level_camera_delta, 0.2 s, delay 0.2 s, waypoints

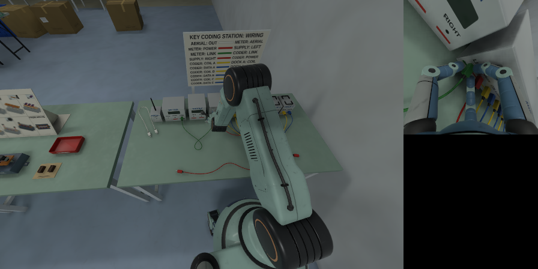R 78 716 630, -5 62 78, 86 -37 34, 22, tips 0 -24 146, 12 7 143, -17 10 145. Base. Head -11 56. Camera 767, 0 83 55, 100 0 0

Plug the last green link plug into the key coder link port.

R502494493500500499513t500501501i511507505m494503501 B500500500
